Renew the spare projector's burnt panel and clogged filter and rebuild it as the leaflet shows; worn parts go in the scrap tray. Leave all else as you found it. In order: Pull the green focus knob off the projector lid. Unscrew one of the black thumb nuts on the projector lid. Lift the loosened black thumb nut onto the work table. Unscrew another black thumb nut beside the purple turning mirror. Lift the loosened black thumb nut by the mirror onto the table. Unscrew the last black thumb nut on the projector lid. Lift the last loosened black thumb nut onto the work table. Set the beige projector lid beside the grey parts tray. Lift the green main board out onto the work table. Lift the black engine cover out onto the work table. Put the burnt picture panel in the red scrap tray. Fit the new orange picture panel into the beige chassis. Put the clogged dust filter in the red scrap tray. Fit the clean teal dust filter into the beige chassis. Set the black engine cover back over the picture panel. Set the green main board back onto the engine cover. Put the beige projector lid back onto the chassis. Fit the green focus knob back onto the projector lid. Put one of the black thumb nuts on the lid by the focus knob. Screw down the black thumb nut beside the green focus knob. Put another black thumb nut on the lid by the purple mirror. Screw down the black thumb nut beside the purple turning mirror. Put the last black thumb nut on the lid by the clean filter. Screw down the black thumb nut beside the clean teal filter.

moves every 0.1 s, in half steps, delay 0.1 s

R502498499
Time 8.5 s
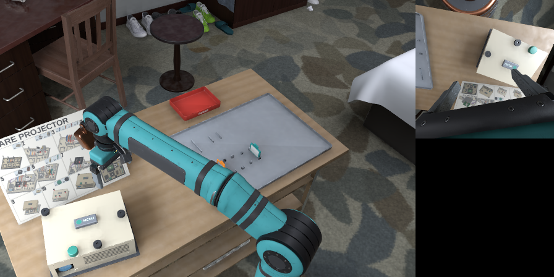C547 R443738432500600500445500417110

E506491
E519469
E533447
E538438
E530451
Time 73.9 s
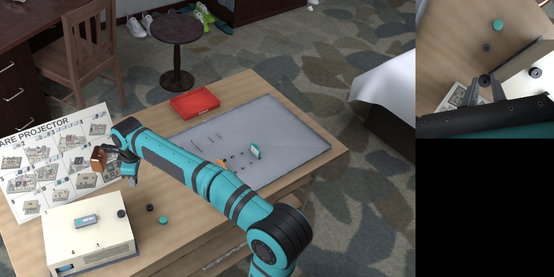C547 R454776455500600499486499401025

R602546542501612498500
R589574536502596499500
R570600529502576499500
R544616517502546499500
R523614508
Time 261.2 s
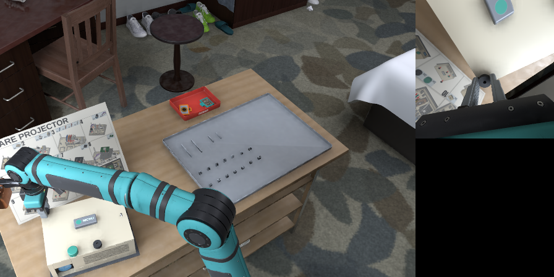C547 R384781424501600500502500400024

hold
hold
hold
R502498502500454500517
R502498502502406500500
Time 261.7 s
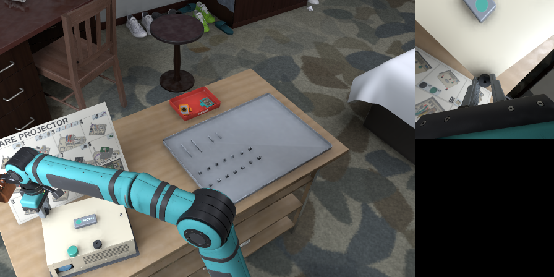C547 R384781425500600499490499401024

R502498500500370500500
R502496498500360502500
R503496499499360502500
R502496501500360500500
R501498501500358500500
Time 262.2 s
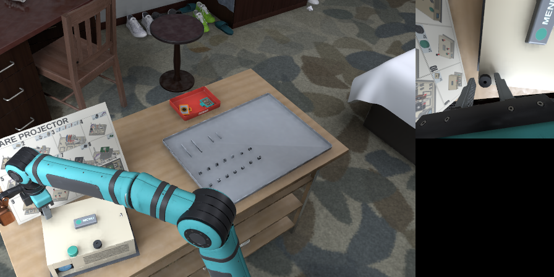C547 R384781425500600500574500432040

R503498500500358500500
R503498501500358500500
R502496500500360500500
R502498500500360500500
R502498500500368500500
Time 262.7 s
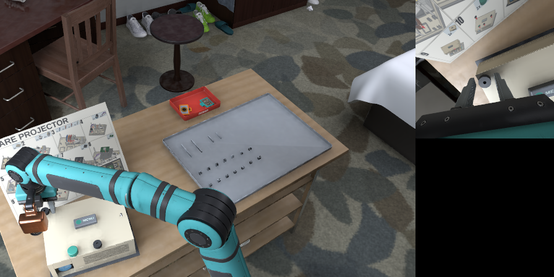C547 R384781425500600500595500530040

R503498499500406500500
R503496499500458500472
R503496500500530500500
R503498500500588500500
R503498500500626500500
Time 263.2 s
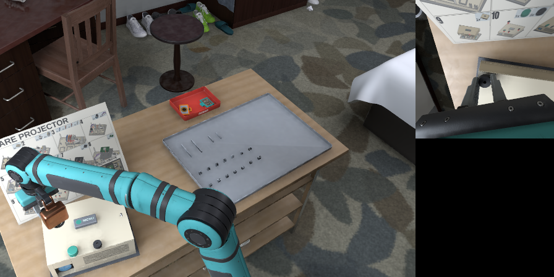C547 R384782425500600500577500564024

R502498501500638500500
R502498501500642500500
R502498500500642500500
R502498500500640500500
R502498500500640500500
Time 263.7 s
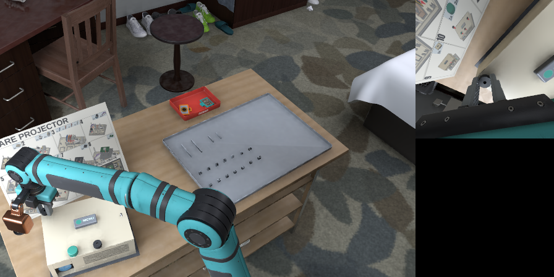C547 R384782425500600500595500468023

R502498499500640500500
R500498500500642500500
R500498500500642500500
R500498500500634500500
R500498500500594500500
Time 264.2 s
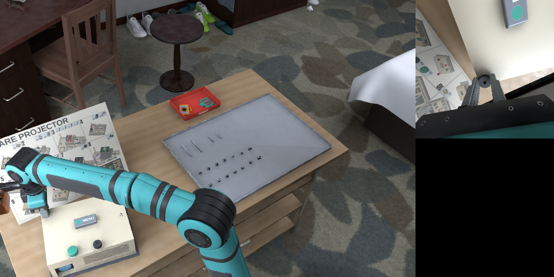C547 R384782425500600500521500402023

R500498502500542500517
R500498502500470500500
R502498500500412500500
R504496500500374502500
R504496498500360502500
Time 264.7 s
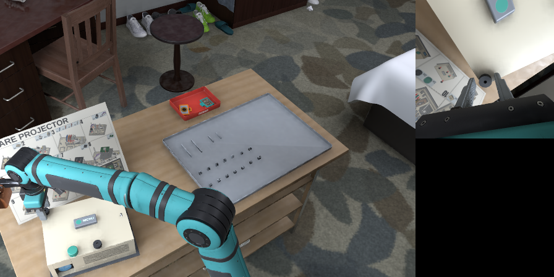C547 R384782425500600500520500402040

R502496501499358502500
R502498501500360500500
R501498501500360500500
R503498500500360500500
R502496499500358500500
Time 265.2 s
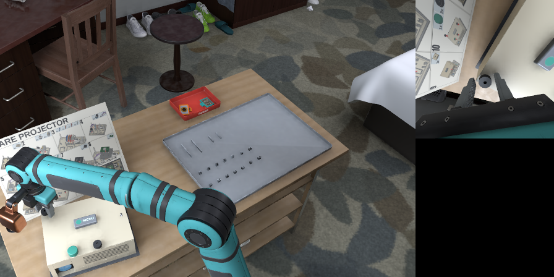C547 R384782425500600500595500468040

R502496500500360500500
R502496500500360500500
R502498500500368500500
R502498501500406500500
R503498499501458498472
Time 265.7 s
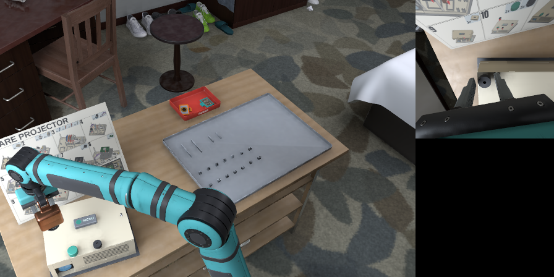C547 R384782425500600499577501564040

R503498500501530499500
R501498499500588500500
R503498500500624500500
R503498499500638500500
R502498501500640500500
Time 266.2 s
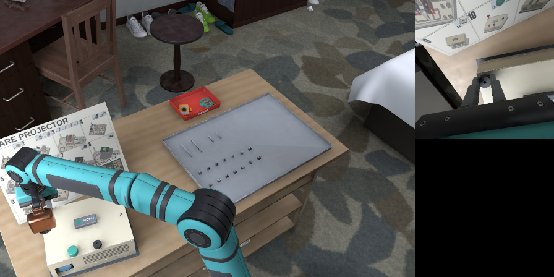C547 R384782425500600500595500530023

R502498500500642500500
R502498500500642500500
R502498500500642500500
R502498499500640500500
R501498502500640500500
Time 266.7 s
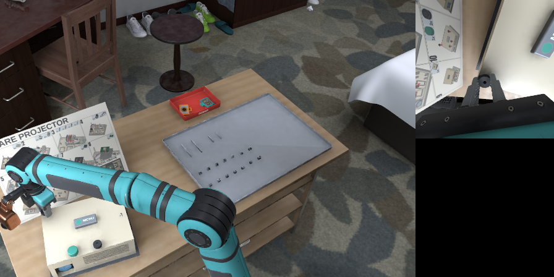C547 R384782425500600500574500433023

R501498501500640500500
R502498501500634500500
R502498501500594500500
R502498500500542500517
R502498500500470500500
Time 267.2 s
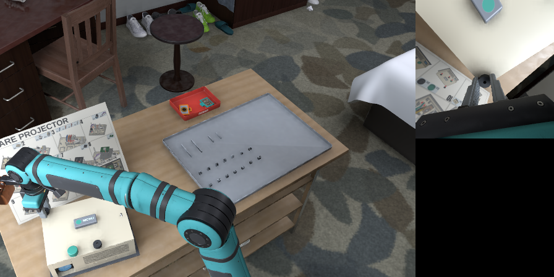C547 R384782425500600500493500400023

R502498500500412500500
R502496500500374500500
R502496500500362502500
R502496501499360502500
R502496501500360500500
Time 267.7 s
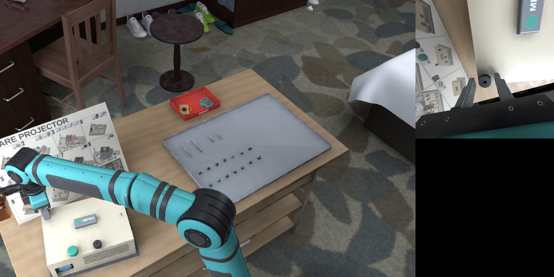C547 R384782425500600500558500419040

R501498501500358500500
R503498500500358500500
R502498499500358500500
R502496500500360500500
R502496500500360500500
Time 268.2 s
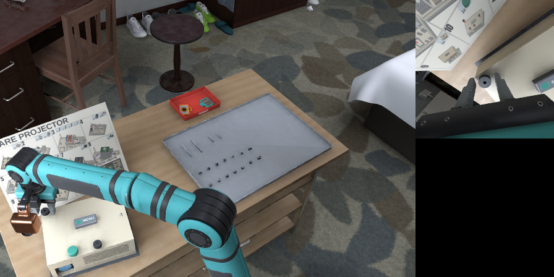C547 R384782425500600500600500510040

R502498500500368500500
R502498501500406500500
R503498499500450500500
hold
hold
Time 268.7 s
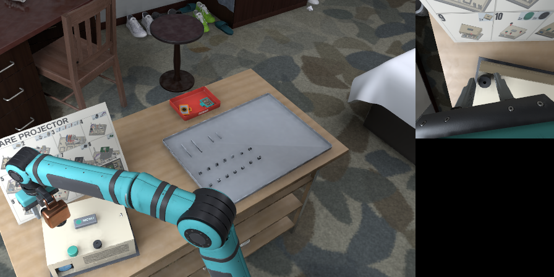C547 R384782425500600500568501573040

hold
hold
R501498501500546500472
R503498500500592500500
R503498500500630500500
R503498500500640500500
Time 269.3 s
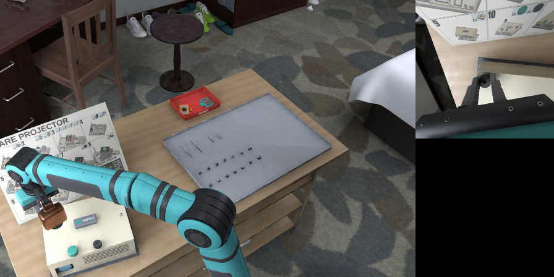C547 R384782425500600500582500558024

R502498501500642500500
R502498500500640500500
R502498500500640500500
R502498500500640500500
R502498499500642500500
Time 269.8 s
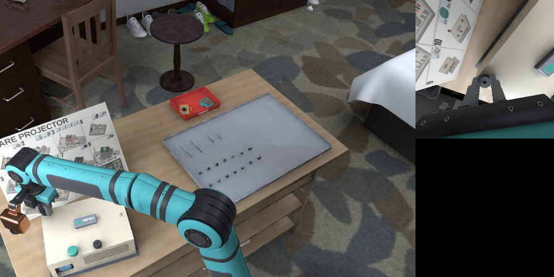C547 R384782425500600500591500459023

R503498500500642500500
R501498501500642500500
R502498501500632500500
R502498501500594500500
R502496500500542500517
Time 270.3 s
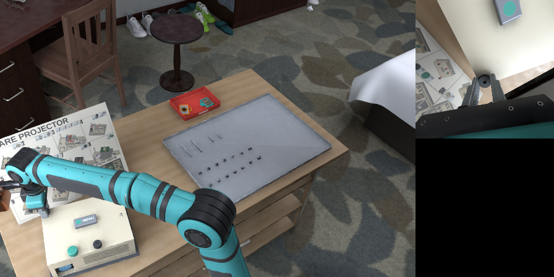C547 R384782425500600500511500401023

R502496500500470500500
R502496500500412500500
R502498500500374500500
R502498500500362500500
R502498501500360500500
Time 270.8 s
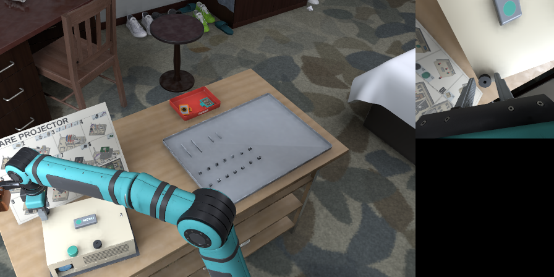C547 R384782425500600500530500405040

R502498501500360500500
R503496500500358500500
R503496500500358500500
R502496499500358500500
R502498500500360498500
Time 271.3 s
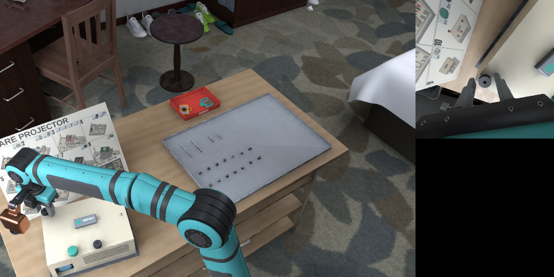C547 R384782425500600500598500479040

R502498500500360498500
R502498500500368500500
R502498501500406500500
R503498499500458500472
R503498500499530499500
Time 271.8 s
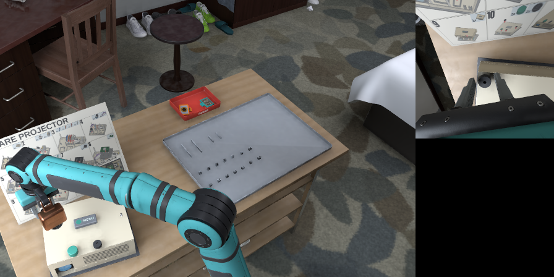C547 R384782425500600500573500569040

R501498499500588500500
R501496501500626500500
R502496501500638500500
R502496501500642500500
R502496500500642500500
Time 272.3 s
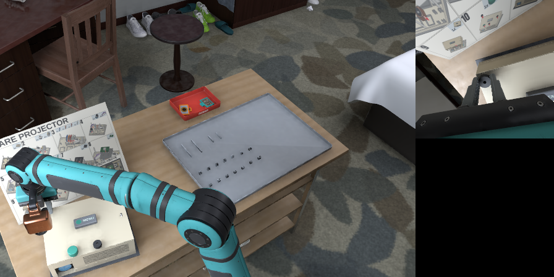C547 R384782425500600500598500520023

R502496500500640500500
R502496500500640500500
R503496501500640500500
R503496500500642500500
R501496501500642500500
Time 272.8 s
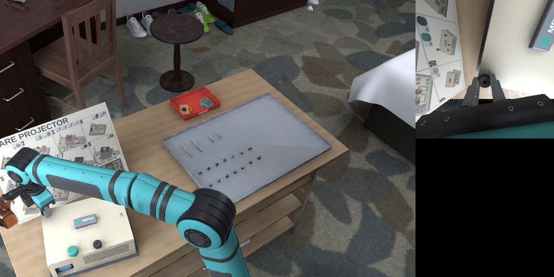C547 R384782425500600500567500426023

R502496501500634500500
R502496501500594500500
R502496500500542500517
R502496500500470500500
R502498500500412500500
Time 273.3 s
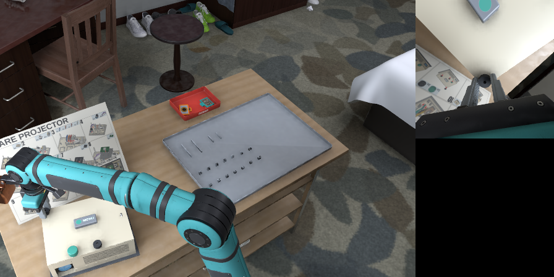C547 R384782425500600500491500400036

R502498500500374502500
R502498500500362502500
R502496501500358500500
R502498501500358500500
R503498500500358500500
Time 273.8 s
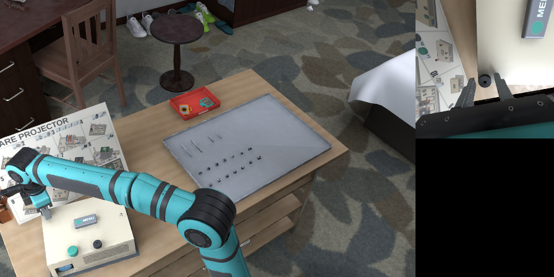C547 R384782425500600500566500425040

R503498500500360500500
R502496499500360500500
R502498500500360500500
R502498500500360500500
R502498500500366500500
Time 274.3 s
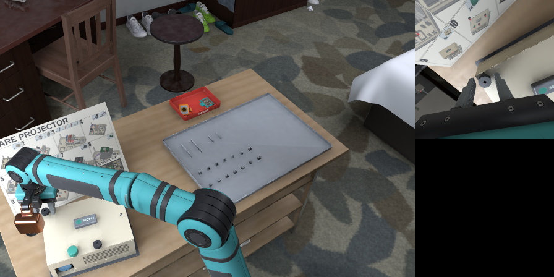C547 R384782425500600500598500520040

R502496501500406500500
R503496499500458500472
R503498500500530500500
R503498500500588500500
R503498500500626500500
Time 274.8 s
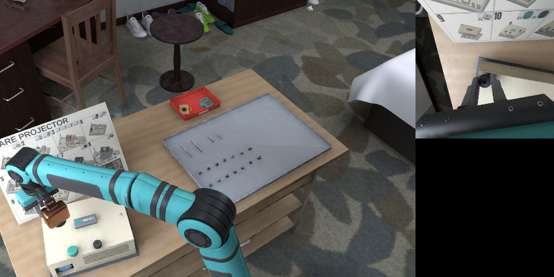C547 R384782425500600500572500569024

R503498500500638500500
R502498501500642500500
R502498500500642500500
R502498500500642500500
R502498500500640500500
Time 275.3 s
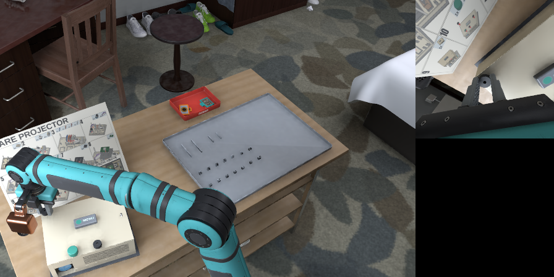C547 R384782425500600500598500478023

R502498499500640500500
R502498499500640500500
R500498500500640500500
R502498501500634500500
R502498501500594500500
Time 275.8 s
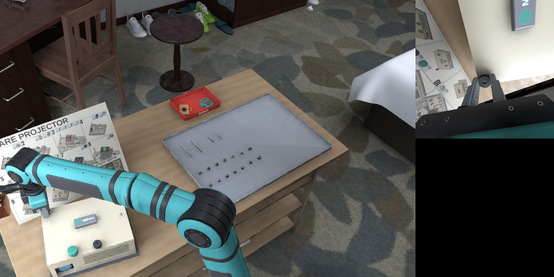C547 R384782425500600500531500405023

R502498500500550500500
hold
hold
hold
hold
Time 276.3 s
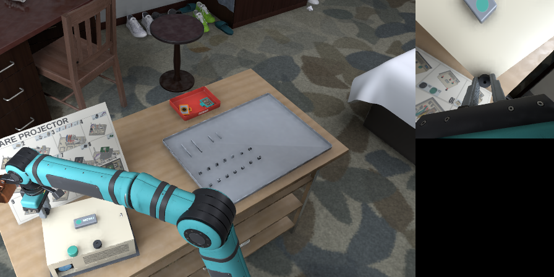C547 R384782425500600500489500401023

R500498500500454502517
R500498500500408502500
R502498500500370502500
R504496500500360500500
R504496501500360500500
R502496501500360500500
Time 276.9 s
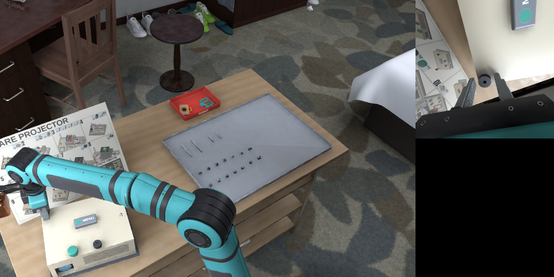C547 R384782425500600500550500413040

R501498501500360500500
R503498500500358500500
R502498499500358500500
R502498500500360500500
R502498500500360500500
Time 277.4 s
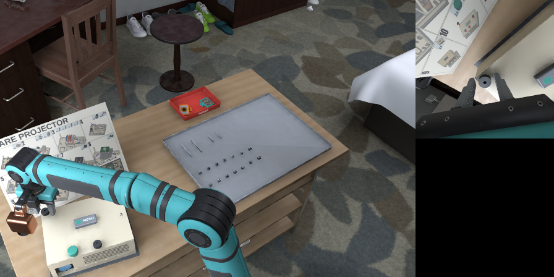C547 R384782425500600500600500499040

R502498500500368500500
R502496501500406500500
R503496499500458500472
R503496500500530500500
R503498500500588500500
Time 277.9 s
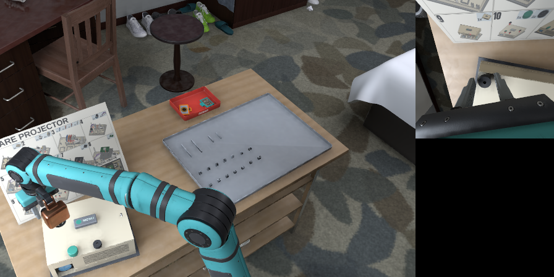C547 R384782425500600500569500572040

R503498500500624500500
R503498500500638500500
R502498501500642500500
R502498500500642500500
R502498500500642500500
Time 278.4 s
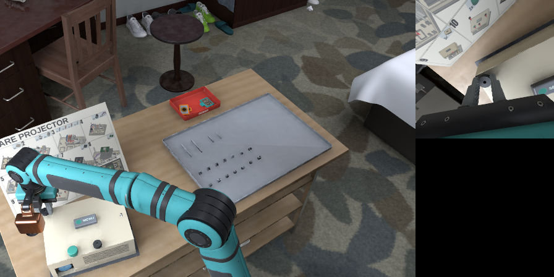C547 R384782425500600500600500500023

R502498500500636500500
R502498499500482500500
hold
hold
hold
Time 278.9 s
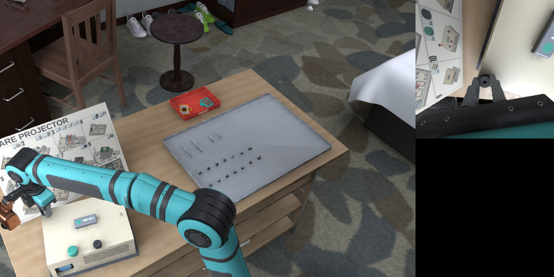C547 R384782425500600500585500448023

hold
R503498501500496500517
hold
hold
hold
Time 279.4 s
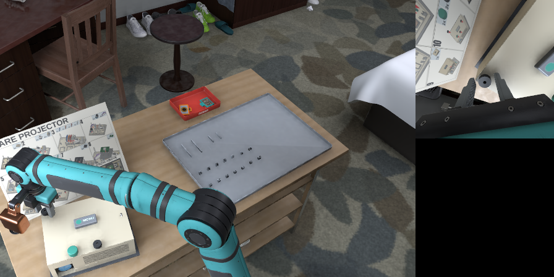C547 R384782425500600500594500467040

hold
hold
R502464499
R509432501
R536414507
R568422514
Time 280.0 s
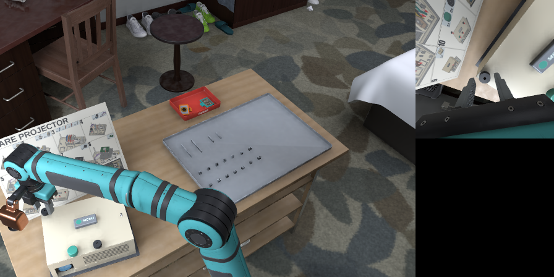C547 R385776425500600500595500467040

R601452522
R620482528500498500500
R629508530
R631520529
R630526528
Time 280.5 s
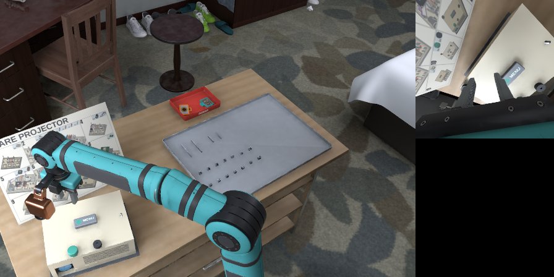C547 R407770430500600500595500468040

R632526530
R630528530500498500500
R630526528
R630528529
R631526527501498497500
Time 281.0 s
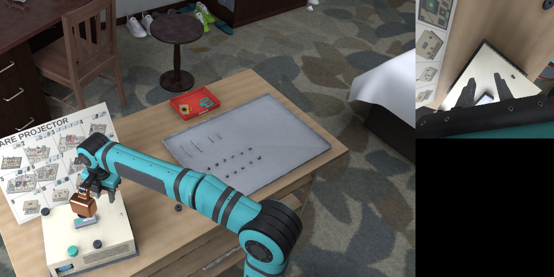C547 R434776436499600500595501469040

R631526529
R631526527
R629526529
R630528528500498500500
R629528529
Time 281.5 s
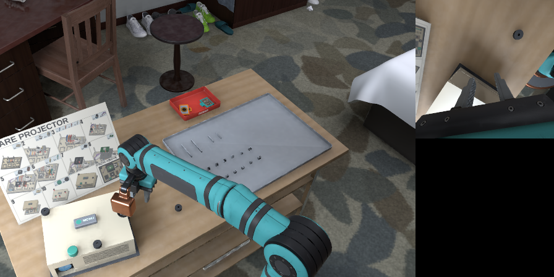C547 R461782442500600500595500470040

R628532529
R621544528501498498500
R612558524
R580572517
R549574510
